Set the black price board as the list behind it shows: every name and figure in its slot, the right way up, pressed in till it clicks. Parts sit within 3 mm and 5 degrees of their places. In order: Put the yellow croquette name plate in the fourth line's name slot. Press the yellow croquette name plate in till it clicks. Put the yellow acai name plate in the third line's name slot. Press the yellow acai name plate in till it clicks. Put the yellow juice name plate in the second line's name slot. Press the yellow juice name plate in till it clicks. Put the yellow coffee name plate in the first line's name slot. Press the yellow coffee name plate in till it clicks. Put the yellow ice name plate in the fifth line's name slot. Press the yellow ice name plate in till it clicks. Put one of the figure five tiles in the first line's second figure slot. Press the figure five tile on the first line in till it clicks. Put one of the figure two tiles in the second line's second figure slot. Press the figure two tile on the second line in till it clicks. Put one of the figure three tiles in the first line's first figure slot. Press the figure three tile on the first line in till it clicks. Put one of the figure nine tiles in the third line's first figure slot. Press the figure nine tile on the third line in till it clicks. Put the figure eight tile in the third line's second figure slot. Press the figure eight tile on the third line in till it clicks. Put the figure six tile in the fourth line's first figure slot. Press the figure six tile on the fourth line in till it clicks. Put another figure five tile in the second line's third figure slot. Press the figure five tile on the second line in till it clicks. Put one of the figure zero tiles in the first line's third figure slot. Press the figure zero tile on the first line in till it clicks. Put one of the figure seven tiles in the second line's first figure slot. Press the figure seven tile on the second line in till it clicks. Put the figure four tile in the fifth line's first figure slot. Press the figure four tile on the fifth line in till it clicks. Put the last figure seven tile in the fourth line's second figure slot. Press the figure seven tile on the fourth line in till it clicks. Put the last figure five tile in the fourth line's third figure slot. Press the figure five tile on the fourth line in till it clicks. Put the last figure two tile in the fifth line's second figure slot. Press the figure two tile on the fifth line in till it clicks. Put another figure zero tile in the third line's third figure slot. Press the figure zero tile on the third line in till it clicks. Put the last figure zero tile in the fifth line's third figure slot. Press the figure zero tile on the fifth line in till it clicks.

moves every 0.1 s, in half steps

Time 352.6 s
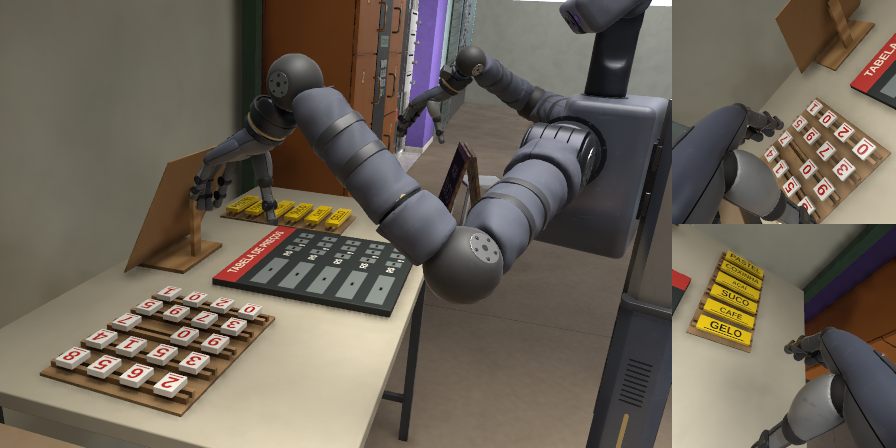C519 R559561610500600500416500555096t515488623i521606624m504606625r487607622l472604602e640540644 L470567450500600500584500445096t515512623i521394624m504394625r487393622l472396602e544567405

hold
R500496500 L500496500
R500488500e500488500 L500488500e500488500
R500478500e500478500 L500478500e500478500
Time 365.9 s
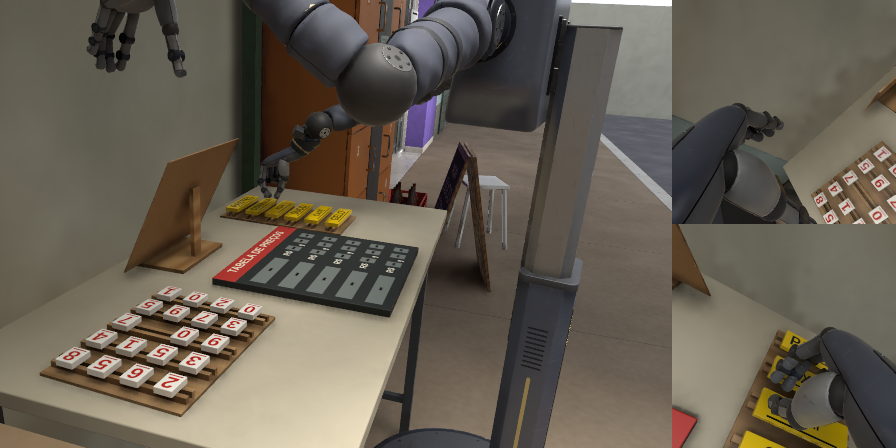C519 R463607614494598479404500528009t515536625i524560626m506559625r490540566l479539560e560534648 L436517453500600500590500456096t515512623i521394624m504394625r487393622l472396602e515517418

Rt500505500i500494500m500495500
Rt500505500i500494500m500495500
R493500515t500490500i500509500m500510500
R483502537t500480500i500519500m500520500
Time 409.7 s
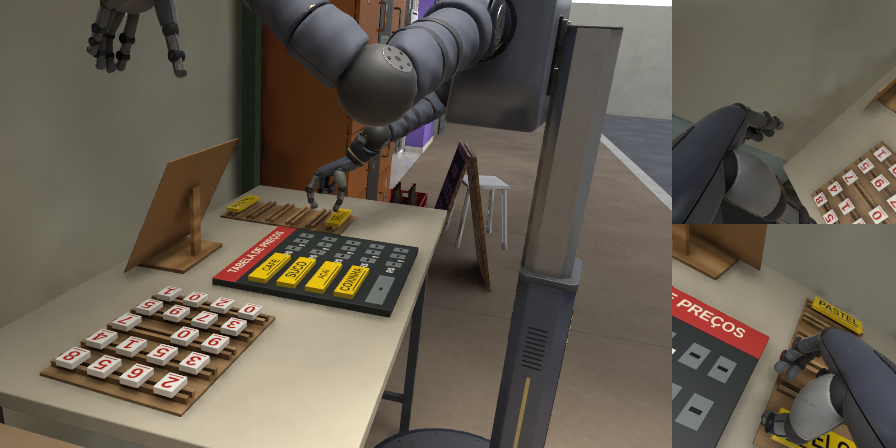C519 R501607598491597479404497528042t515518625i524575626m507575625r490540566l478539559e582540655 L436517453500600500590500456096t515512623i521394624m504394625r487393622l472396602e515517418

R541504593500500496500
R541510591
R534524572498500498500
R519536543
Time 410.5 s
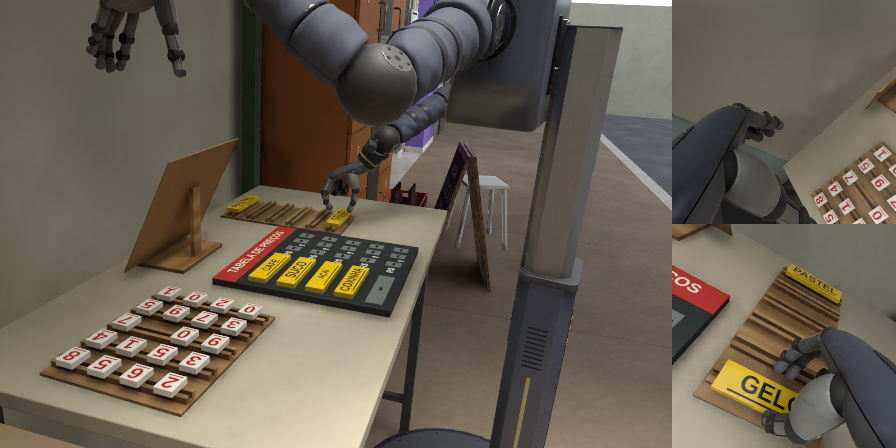C519 R509614616494597479404500527042t515518625i524575626m507575625r490540566l478539559e596532662 L436517453500600500590500456096t515512623i521394624m504394625r487393622l472396602e515517418

hold
R500510500
R500528500
R500534500
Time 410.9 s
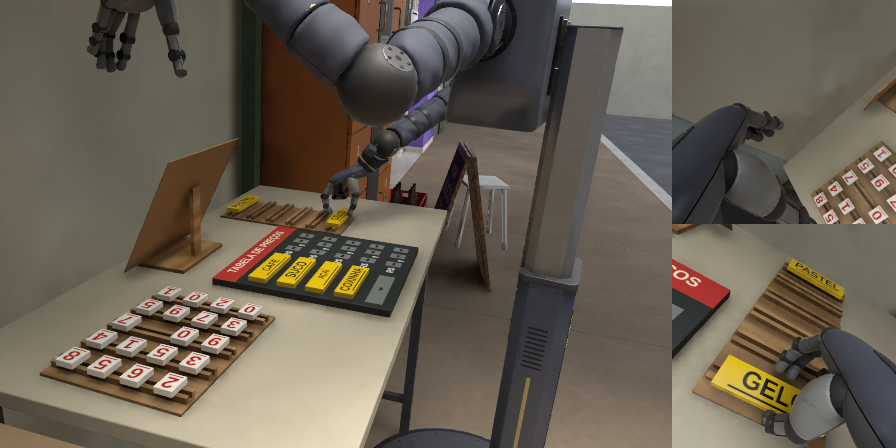C519 R509618616494598479404500528042t515518625i524575626m507575625r490540566l478539559e595534661 L436517453500600500590500456096t515512623i521394624m504394625r487393622l472396602e515517418

R500526500
R500514500
hold
hold
R502500500t500501500i500498500m500499500
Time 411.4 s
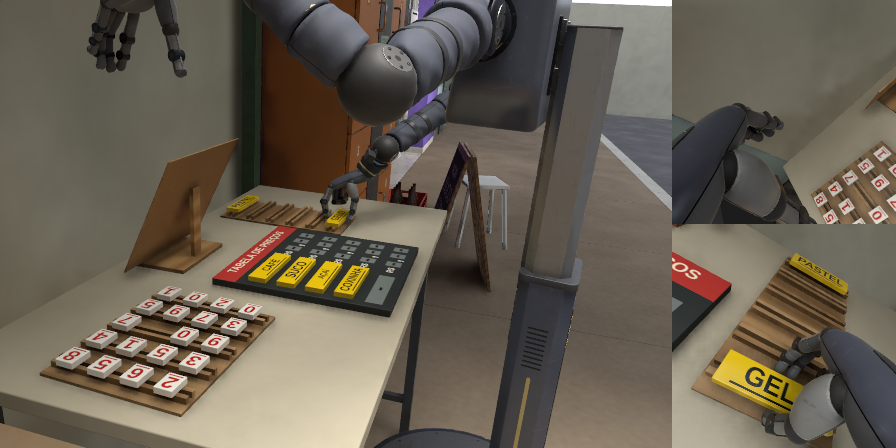C519 R509620616494597479404500528042t515518625i524575626m507575625r490540566l478539559e595536660 L436517453500600500590500456096t515512623i521394624m504394625r487393622l472396602e515517418

Rt500505500i500494500m500495500
hold
Rt500505500i500494500m500495500
Rt499500500i500499500m500498500
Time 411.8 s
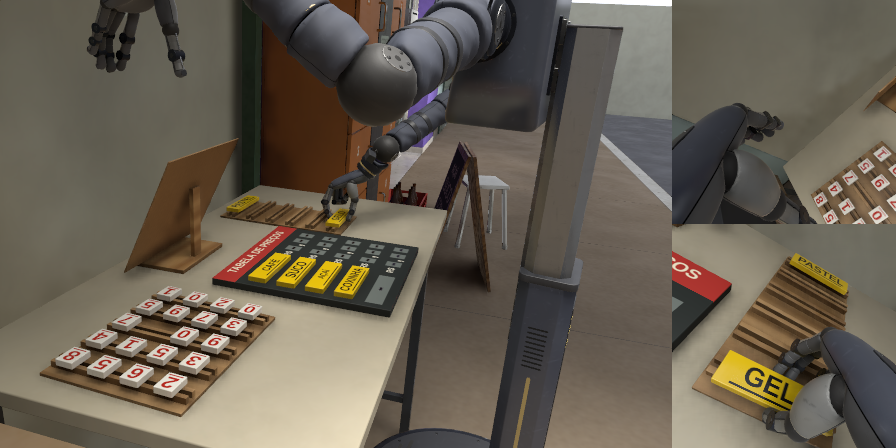C519 R509620616494597479404500528035t515520625i524570626m507571626r490540566l478539559e595536660 L436517453500600500590500456096t515512623i521394624m504394625r487393622l472396602e515517418

Rt500505499i499497499
Rt501510498i499495499m500497499r500501498l501501498
Rt501514497i499494498m500495498r500500497
Rr500500497l501501497
R500482500i499492498m499494498r500500497
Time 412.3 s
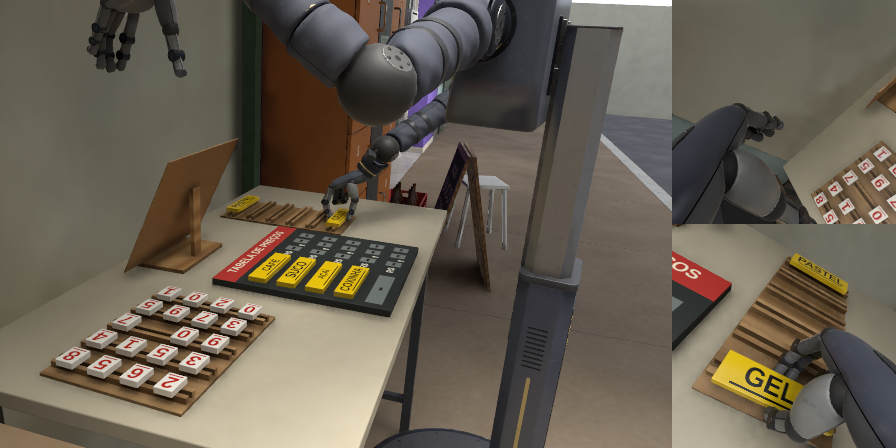C519 R509620616494598479404500528033t515522624i524570625m507571625r490540563l479540557e595536660 L436517453500600500590500456096t515512623i521394624m504394625r487393622l472396602e515517418

R500452498r500500497l501500498
R504440476r500500497l500500498
R512446441e492494503
R517464412r500501497l500500498e481516489
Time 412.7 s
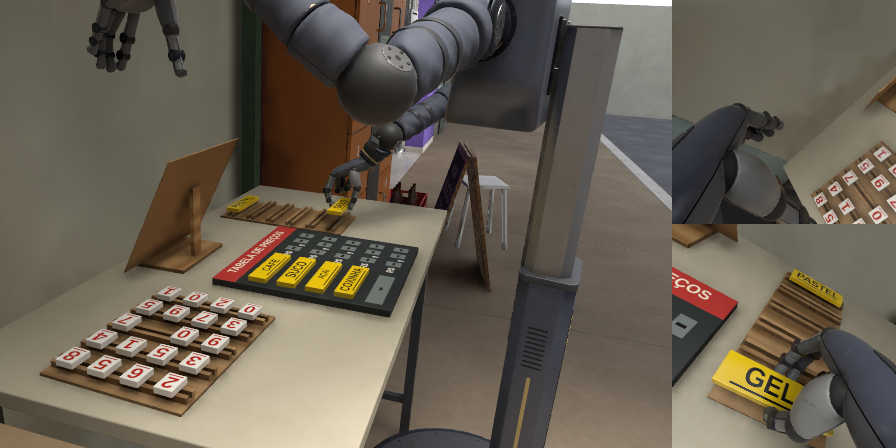C519 R510609610494597479404500528033t515522624i523570625m506570625r490540560l479540555e595533662 L436517453500600500590500456096t515512623i521394624m504394625r487393622l472396602e515517418

R520482396e472538474
R522496390i500493499r500501497l500501498e467552462
R522500390e464558455
R522502390e464560447
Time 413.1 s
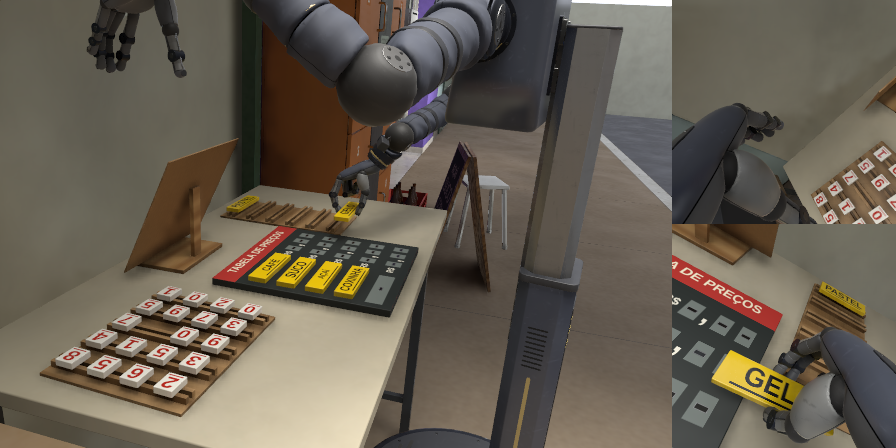C519 R515607587494598479404500528033t515522624i524570626m506570625r490541557l478541552e589543654 L436517453500600500590500456096t515512623i521394624m504394625r487393622l472396602e515517418

R524502390r500501499l500501499e461560439
R523502388e461560431
R521502388e464558423
R522502390e465554416
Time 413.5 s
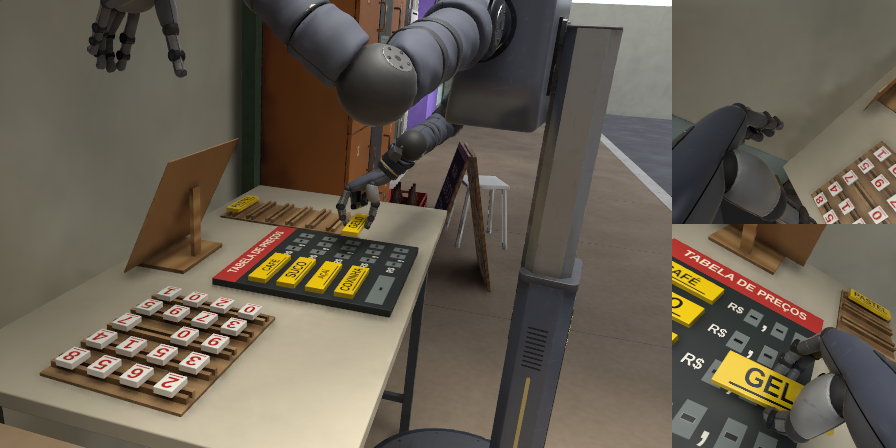C519 R520608562494597479404500528033t515522624i524570626m506570625r490542556l478542551e580556640 L436517453500600500590500456096t515512623i521394624m504394625r487393622l472396602e515517418

R524502390e469550412
R522502390e473546406
R522500390e476540402
R522500390e480534399
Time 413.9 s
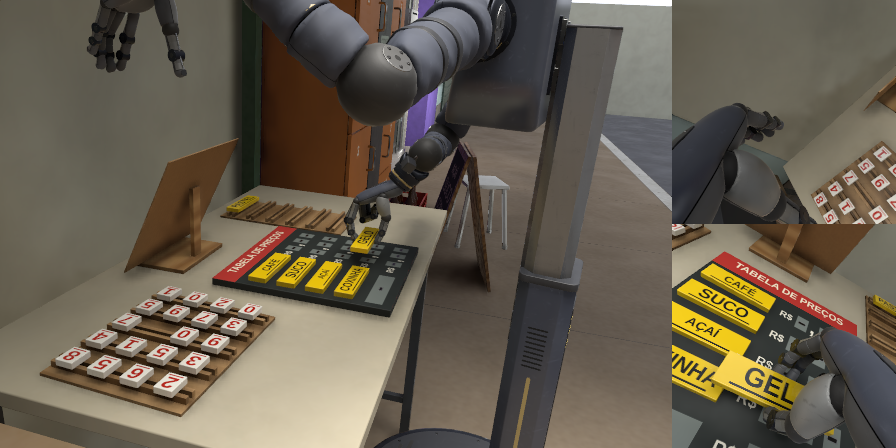C519 R524608538494597479404500528033t515522624i524570626m506570625r490542556l478542551e574566619 L436517453500600500590500456096t515512623i521394624m504394625r487393622l472396602e515517418

R524502390e486528397
R522504390e490522396
R522508392e512524393
R517518412e539524409
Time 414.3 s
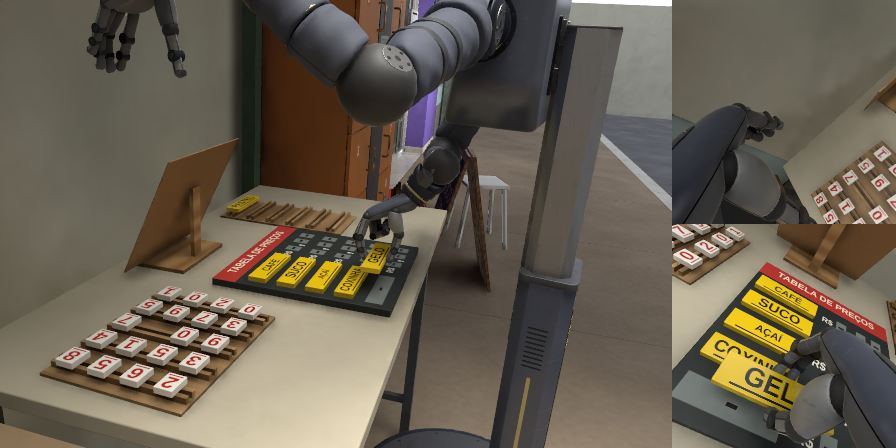C519 R529609514494598479404500528033t515522624i524570626m506570625r490542556l478542551e573572596 L436517453500600500590500456096t515512623i521394624m504394625r487393622l472396602e515517418

R512532445e547518438
R508530475e534510469
R504516494
hold
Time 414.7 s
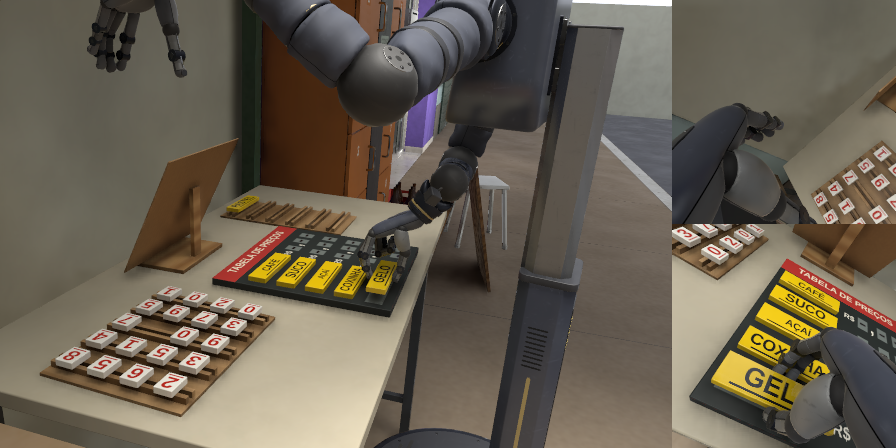C519 R531614506494598479404500528033t515522624i524570626m506570625r490542556l478542551e580575587 L436517453500600500590500456096t515512623i521394624m504394625r487393622l472396602e515517418

hold
hold
R500504502e508502499
R500510502e518504497
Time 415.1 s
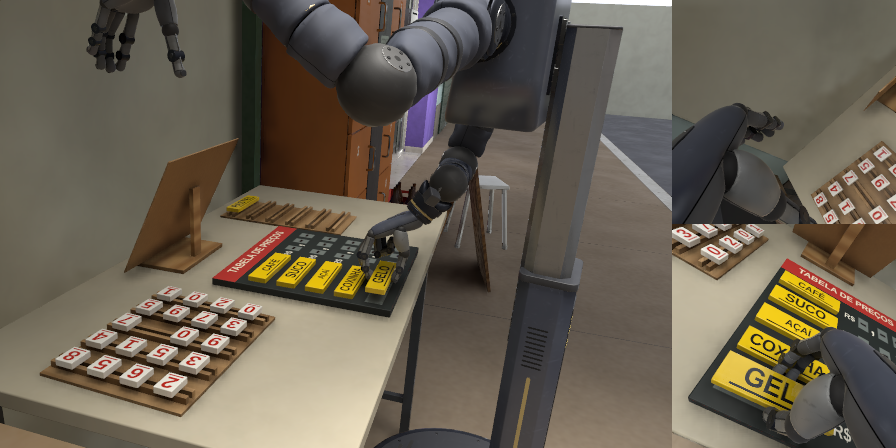C519 R531615506494598479404500528033t515522624i524570626m506570625r490542556l478542551e581575587 L436517453500600500590500456096t515512623i521394624m504394625r487393622l472396602e515517418

R500514502e520506494
R500514502e518506495
R500512500e517504493
R498510500e517502493
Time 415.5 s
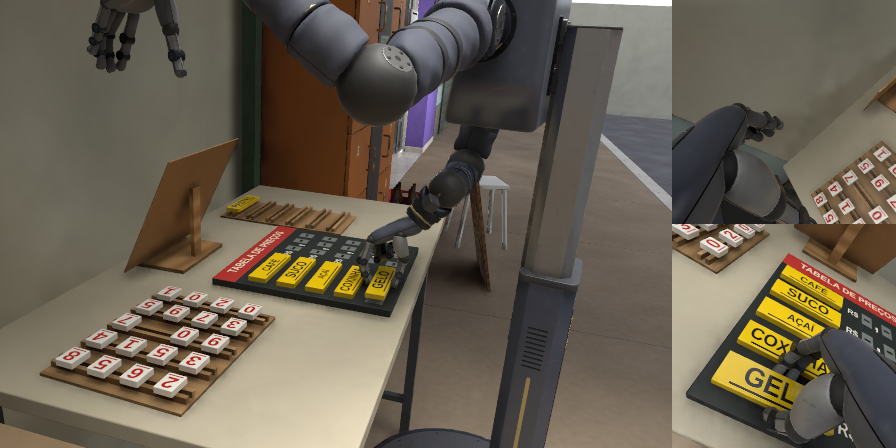C519 R531618506494598479404500528033t515522624i524570626m506570625r490542556l478542551e585576586 L436517453500600500590500456096t515512623i521394624m504394625r487393622l472396602e515517418

R500506500
hold
hold
hold
Rt500506499i499496499m500497499
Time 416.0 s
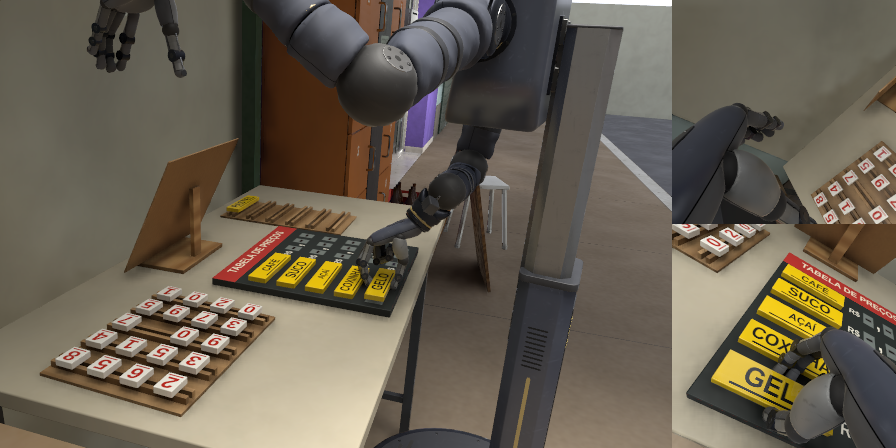C519 R531619506494597479404500528033t515521624i524570626m506570625r490542556l478542551e586576586 L436517453500600500590500456096t515512623i521394624m504394625r487393622l472396602e515517418

Rt499500500i500500501m499500500
Rt500499500i500502500m500502500
Rt500498500i500503500m500503500
Rt500497500i500503499m500504500
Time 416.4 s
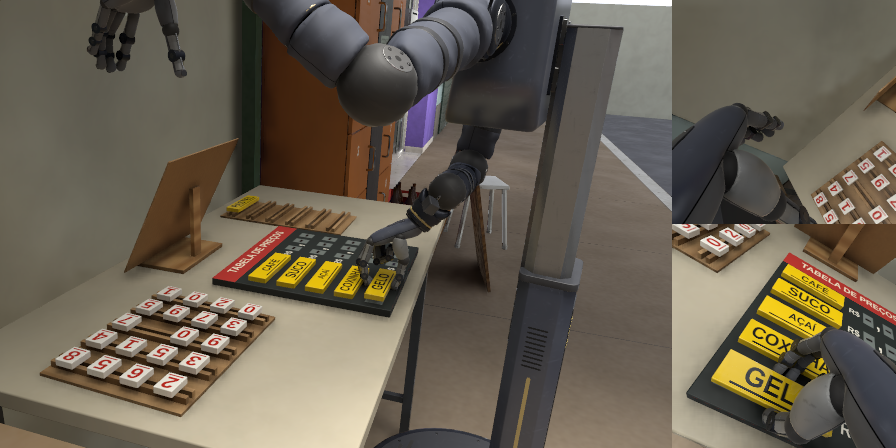C519 R531619506494598479404500528037t515519624i524572626m506571625r490542556l478542551e586576586 L436517453500600500590500456096t515512623i521394624m504394625r487393622l472396602e515517418

Ri500503500
Rt500499500m500503500
Rm500504500
Rm500504501
Rm500504501e512502493
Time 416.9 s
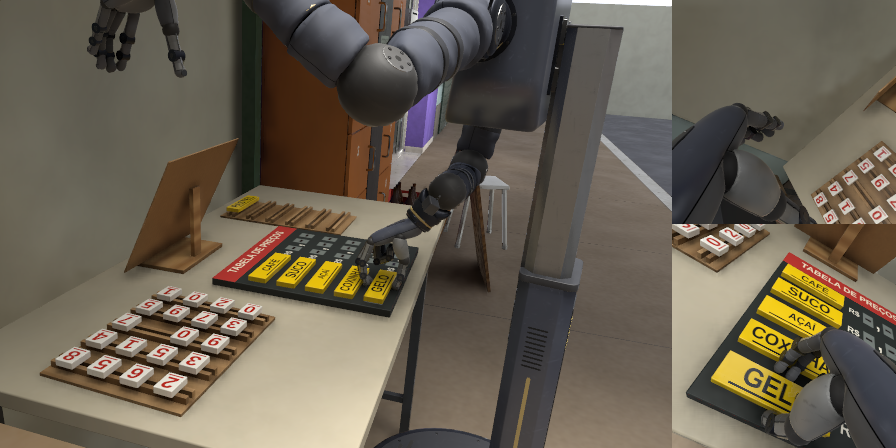C519 R531619506494598479404500528041t515517624i524575626m506573624r490542556l478542551e586576586 L436517453500600500590500456096t515512623i521394624m504394625r487393622l472396602e515517418

R500492500m500505501e521504488
R500476500e519504488
R488470503502500506500i500501500m500502501r500499501l500499501
R465480509505500516500m500499500r500497503l500500503
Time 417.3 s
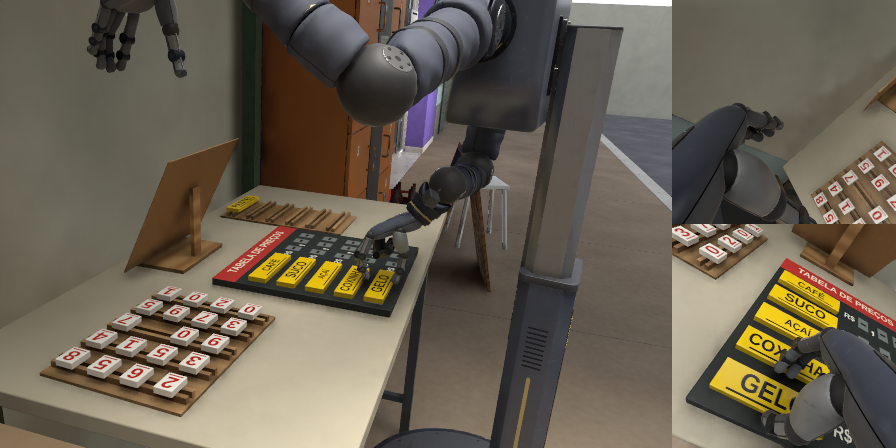C519 R529615506492598479404498528044t515517624i524575626m506578626r490542556l478542551e589577584 L436517453500600500590500456096t515512623i521394624m504394625r487393622l472396602e515517418

R463500511505500518500t500501500m500498500r500499506l501498505
R480518506r500499505l500499503
R496528502l501498504
R502530502r500500502
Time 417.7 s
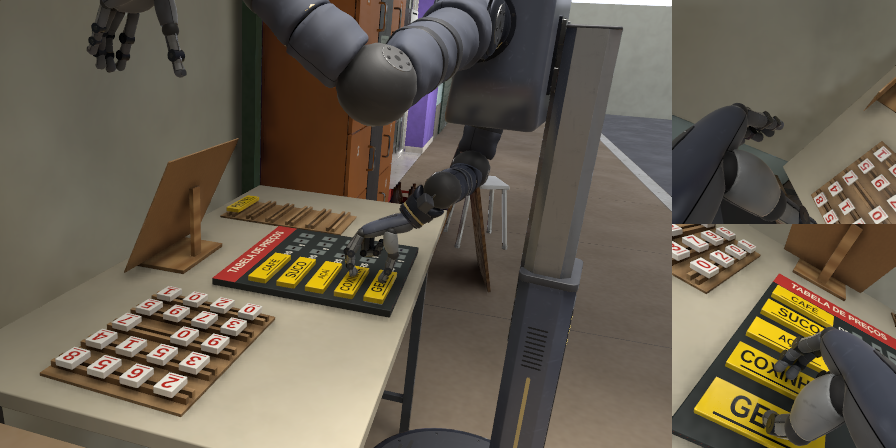C519 R524615507484597481404490528042t514518624i524575626m506576626r490540562l478540556e588576584 L436517453500600500590500456096t515512623i521394624m504394625r487393622l472396602e515517418

R502536504r500500502
Rr500500502l500500502
Rr500500502
R496532504504500502500t502497502
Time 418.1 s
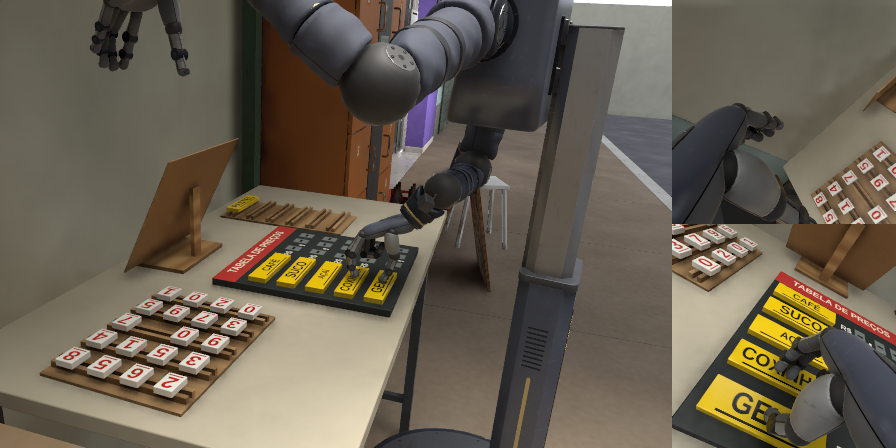C519 R525616507486597480404491527040t514520623i524575626m506576625r490540565l478539559e588576584 L437517454500600500590500456096t515512623i521394624m504394625r487393622l472396602e515517418

hold
Rt502497502
Rt502497502 Li501500500r500508501l500501501
Li502500500m501500500r500538496l502520507
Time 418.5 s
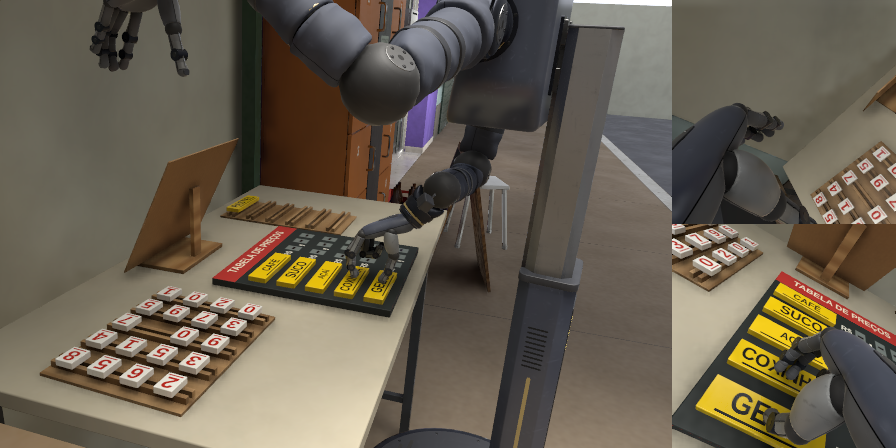C519 R524616507486597480404492527041t514520624i524575626m506576625r490540565l478539559e588576584 L437517454500600500590500456096t515512623i521394624m504394625r487395622l472396602e515517418

Rt502496502 Lm502500500r502563471l505552498
Li502500500r502553450l507562471
Rt503496501 Lr502526452l505540452
Lr501504473l502513464
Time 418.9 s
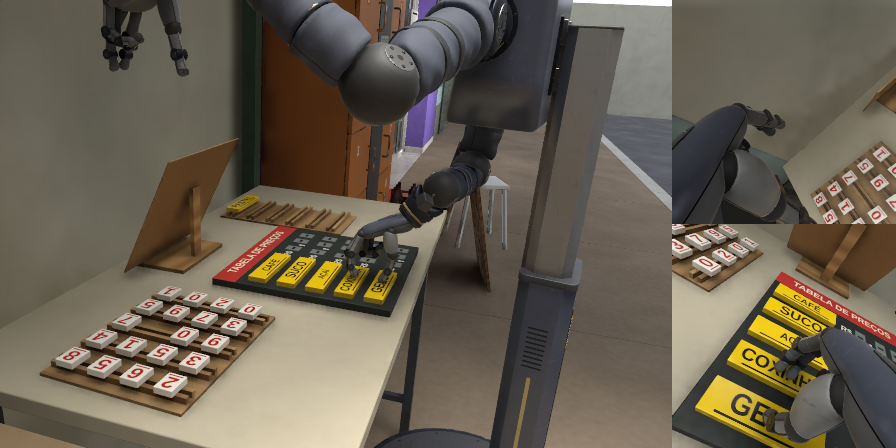C519 R524616507486597480404492527041t514519625i524575626m506576625r490540565l478539559e588576584 L437517454500600500590500456096t515512623i524395624m506394625r489460576l479462578e515517418

Rt503495501 Ll500500483
hold
R498518504e496500504 L493516492500492500500t500492501i500511501m500508500r500500499l500499497
R492488505e492498505 L491540485500480500500t500488501i500515501m500512500
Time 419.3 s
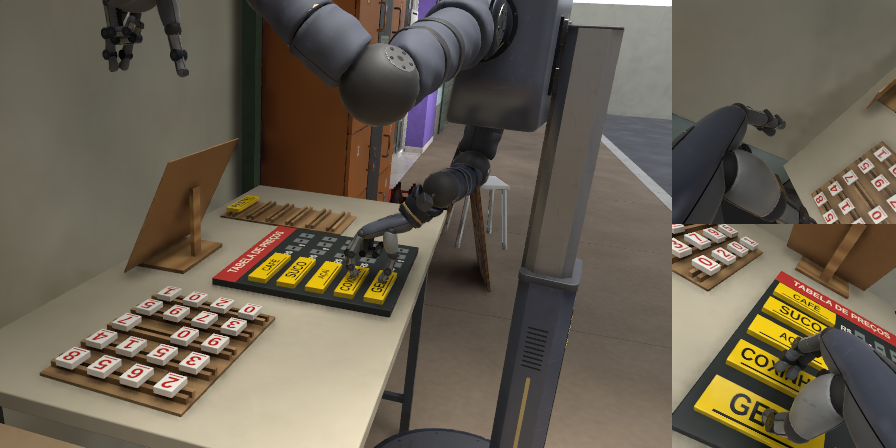C519 R524616508486597481404492527042t516519625i524575626m506576625r490540565l478539559e587576585 L436518453500600500591500458096t515510624i524398625m506396625r490460567l478461561e515518418

R490460521502502504500e493498517 L488566477500466500500t500488501i500513500m500512500
R490438549500504504500t499500500e499498538 L490582471500456500500t500488500i500511500m500512500
R496448581500504502500t498503499e507500562 L492590473500450500500t500487500i500512500m500512500
R500466602500506502500r500500501e514498581 L492592475500448500500t500487500i500512500m500512500l501500500
